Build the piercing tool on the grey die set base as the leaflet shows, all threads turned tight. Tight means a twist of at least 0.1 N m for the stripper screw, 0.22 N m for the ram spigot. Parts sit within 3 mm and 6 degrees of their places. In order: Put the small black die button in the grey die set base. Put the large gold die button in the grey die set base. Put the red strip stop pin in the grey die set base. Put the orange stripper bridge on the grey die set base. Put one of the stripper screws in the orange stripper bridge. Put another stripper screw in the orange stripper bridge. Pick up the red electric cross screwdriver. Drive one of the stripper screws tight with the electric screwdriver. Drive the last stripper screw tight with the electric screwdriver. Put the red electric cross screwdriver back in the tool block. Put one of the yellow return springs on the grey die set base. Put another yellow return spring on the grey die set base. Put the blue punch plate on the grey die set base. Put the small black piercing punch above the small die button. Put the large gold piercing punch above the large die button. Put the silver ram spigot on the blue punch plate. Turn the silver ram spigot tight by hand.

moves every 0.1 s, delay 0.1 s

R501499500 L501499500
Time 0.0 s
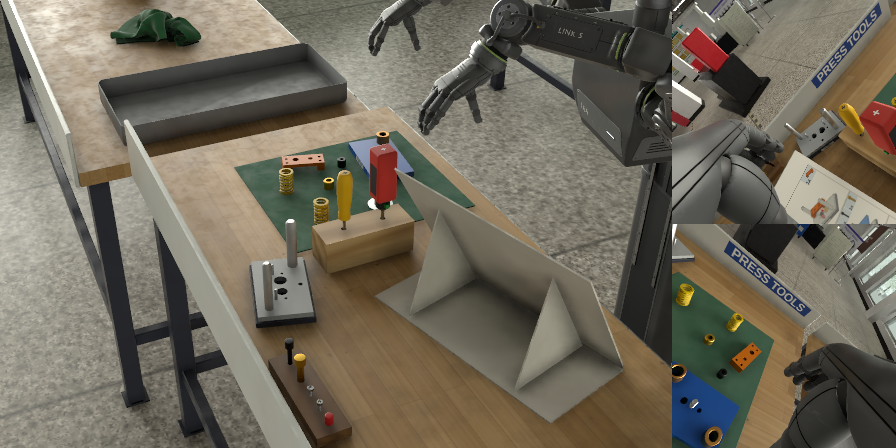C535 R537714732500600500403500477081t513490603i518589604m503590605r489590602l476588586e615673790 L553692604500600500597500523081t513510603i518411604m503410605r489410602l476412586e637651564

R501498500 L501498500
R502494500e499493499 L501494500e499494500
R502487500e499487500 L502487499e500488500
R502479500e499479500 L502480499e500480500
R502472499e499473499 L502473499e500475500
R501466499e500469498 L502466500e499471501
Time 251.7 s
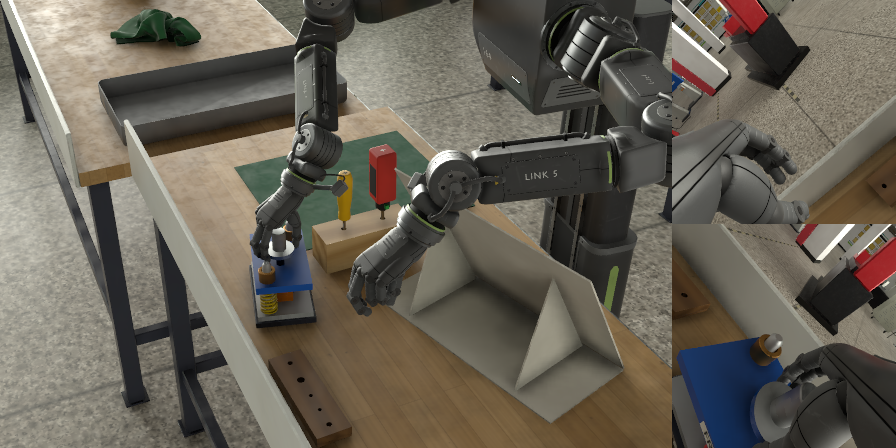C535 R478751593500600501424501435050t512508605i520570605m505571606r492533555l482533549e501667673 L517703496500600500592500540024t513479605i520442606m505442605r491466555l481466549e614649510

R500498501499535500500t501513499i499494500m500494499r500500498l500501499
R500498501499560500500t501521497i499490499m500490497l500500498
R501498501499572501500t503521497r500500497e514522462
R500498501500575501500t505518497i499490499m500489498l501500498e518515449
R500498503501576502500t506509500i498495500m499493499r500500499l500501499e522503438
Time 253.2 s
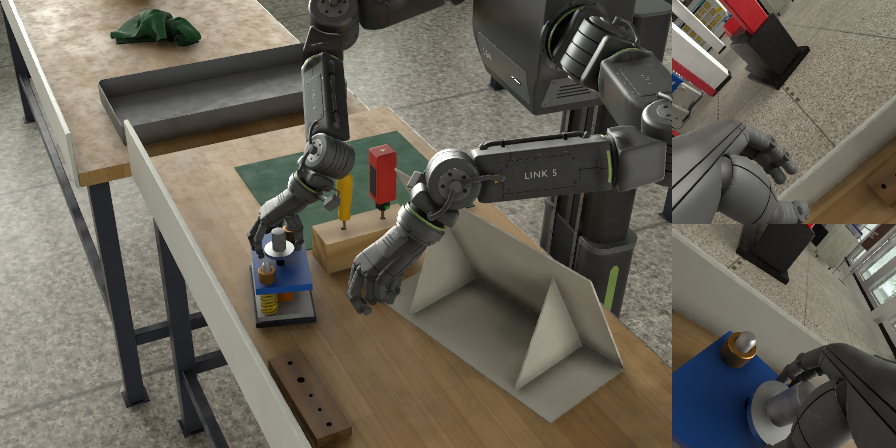C535 R478750593501600501403501475054t510507604i521572605m505573606r492533554l482532549e503669665 L517702496500600500592500540024t513479605i520442606m505442605r491466555l481466549e614649510

R501499501499490500500t501502500i500499500m500498500
R501499502499525500500t500510499i500494499m500494499r500501499l500501499
R501500502500548500500t501519497i499490499m500490498r500500497l501500498
R501499501500558501500t502522497i499489499m499489498l501500498e514514461
R501499501500561501500t505520497r500500498l501500498e517507452
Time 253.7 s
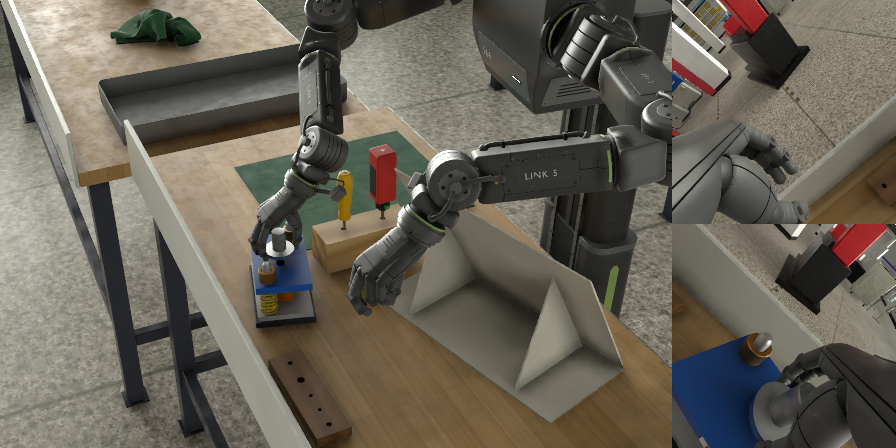C535 R478750593501600500407501464047t510510604i521570605m506570605r492534554l482533549e503673670 L518703496500600500592500540024t513479605i520442606m505442605r491466555l481466549e614649510

R501499501500563501500t506510500i499495500m500495500l500500499e521500444
R502500501501564500500t506500501i499500500m501500500r500500501l500500501e527489435
R502498500t508497501i499502500m500502500e521484448
R501497499500506501500t507497501i499503500m500504500l500500501e503488485
R500496499500467501500t503497500i499503500m500504500e486492525
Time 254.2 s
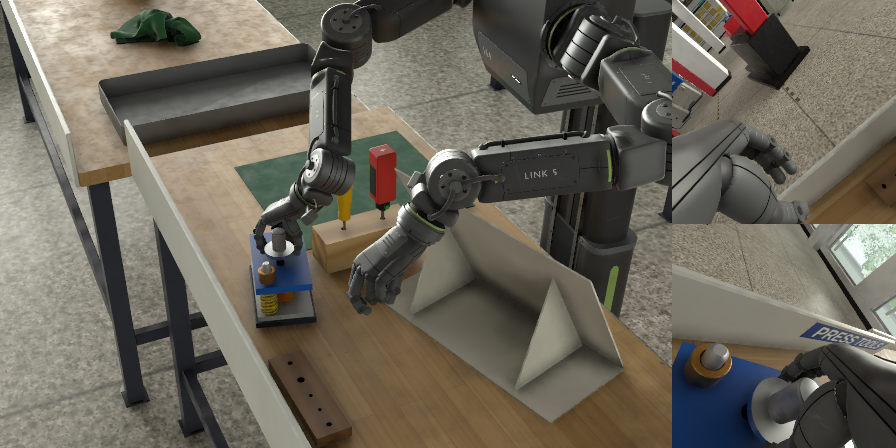C535 R478751594502600500409501542047t507510604i521570605m506570605r492533553l482533548e510672651 L517703496500600500592500540024t513479605i520442606m505442605r491466555l481466549e614649510

R500497502499440501500t501497500i500502500m500503500
R501498504499429500500i500502500m500502500e477496555
R502498503499425500500t501498500m500501500r500500501l500500501e481500558
R502498501500424500500t502499500m500499500
R502499500499424500500t503499500m500499500r500500501l500500501
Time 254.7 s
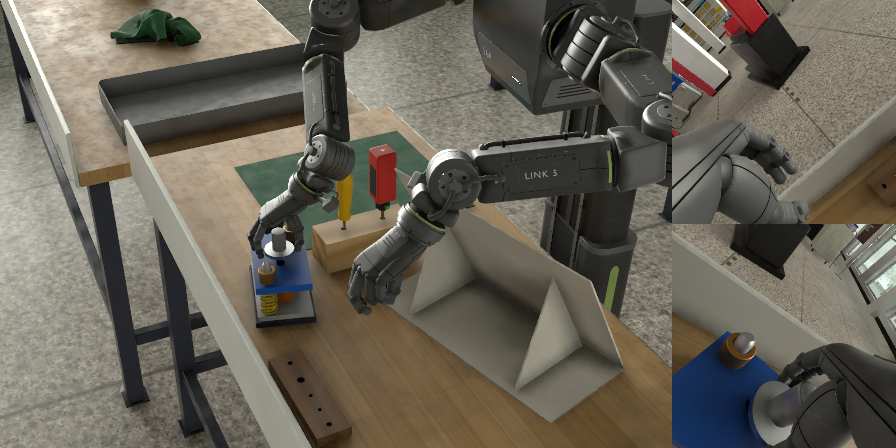C535 R478751593501600501403501478055t509506604i521574605m506574605r492533554l482533549e503669665 L517702496500600500592500540024t513479605i520442606m505442605r491466555l481466549e614649510

R501498501499434501500
R500498501498456501500r500500501
R499497502
Ri499500500
Rt500506500i499494500m500495500
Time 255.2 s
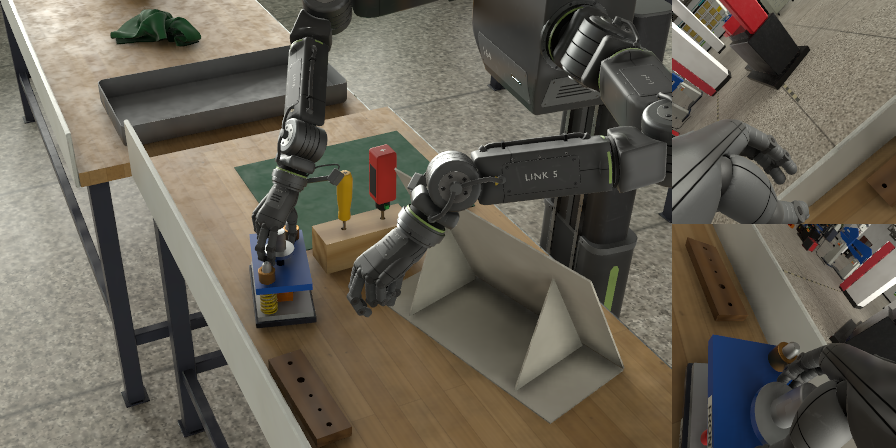C535 R478751593500600501446501416056t512505604i521574605m506574605r492533555l482533550e500665675 L518703496500600500592500540024t513479605i520442606m505442605r491466555l481466549e614649510

hold
Ri500495500m500495500
Rt501506500m499498499
Rt501515499i500494500m499494499r500500498l500500498
Rt502522497i499490499m499491498l501500498
R501500502500505500500r500500497
